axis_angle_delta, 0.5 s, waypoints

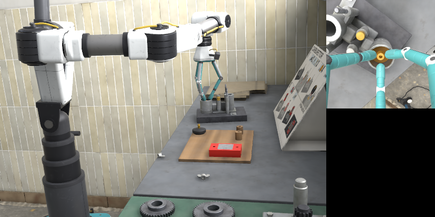R 575 122 85, -1 -2 -100, -100 -7 1, 17, tips 0 -15 198, 13 8 199, -12 7 198. Base. Camera 555 -1408 468, -10 96 -26, 99 8 -7

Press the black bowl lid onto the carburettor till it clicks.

position: -1.1 -5.3 2.1; rotation: 0.93 -0.38 0.03 0.6; gripper: 2.1; thumb: 0.0 -0.2 0.1; index: 0.1 0.1 0.0; middle: -0.2 0.1 0.0
base: 0.0 0.0 0.0
